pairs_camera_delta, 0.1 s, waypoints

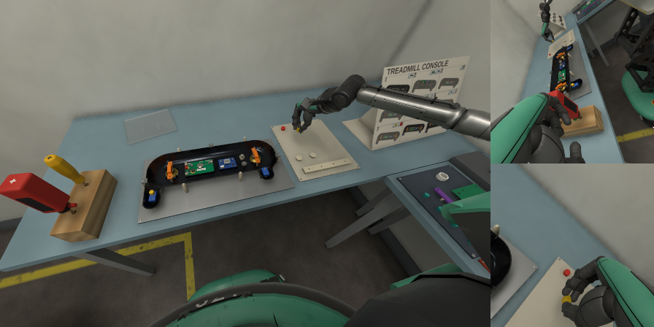R 197 -131 640, -2 61 79, -36 -74 57, 5, tips 15 35 124, 24 56 125, 7 55 125, -10 42 59, -22 40 54. L -528 98 280, -2 62 78, -87 38 -32, 16, tips 17 -25 107, 17 -68 108, 6 -43 74, -10 -41 66, -21 -39 59. Base. Head -15 47. Camera 516, 2 -62 -79

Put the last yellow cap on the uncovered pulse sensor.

R: position x=-56 y=+50 z=-40 rotation rx=-0.2 ry=-10.6 rz=-13.0 grip=-5 thumb thumb_x=+0 thumb_y=+5 thumb_z=-2 index index_x=-1 index_y=-3 index_z=-1 middle middle_x=+0 middle_y=-2 middle_z=-1 ring ring_x=+0 ring_y=-1 ring_z=+1 little little_x=+0 little_y=+0 little_z=+0 | L: position x=+0 y=+0 z=+0 grip=+1 thumb thumb_x=+0 thumb_y=+0 thumb_z=+0 index index_x=+0 index_y=+0 index_z=+1 middle middle_x=+0 middle_y=+0 middle_z=+0 ring ring_x=+0 ring_y=+0 ring_z=+0 little little_x=+0 little_y=+0 little_z=+0 | base forward=+0 left=-1 turn_left=+0.0 | head pan=+0.3 tilt=+0.0
